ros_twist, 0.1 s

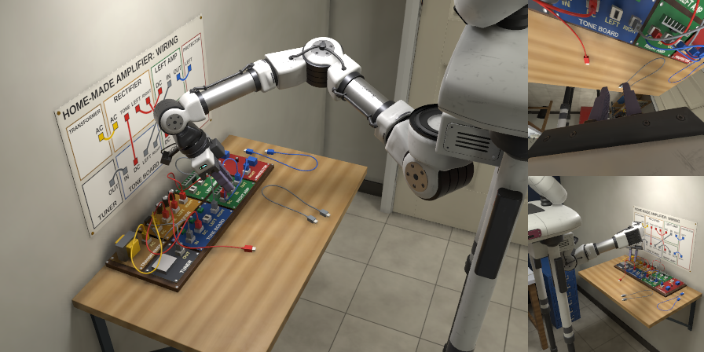R 708 18 157, -41 -28 -87, 55 -83 0, 25. Base. Camera 150 935 959, 36 -72 -59, -90 -43 -3

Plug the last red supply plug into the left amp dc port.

twist: {linear: {x: -0.048, y: 0.155, z: -0.162}, angular: {x: -0.29, y: 0.70, z: -0.67}}
gripper: {position: 0.025}
cmd_vel: {linear: {x: 0.000, y: 0.000}, angular: {z: 0.00}}
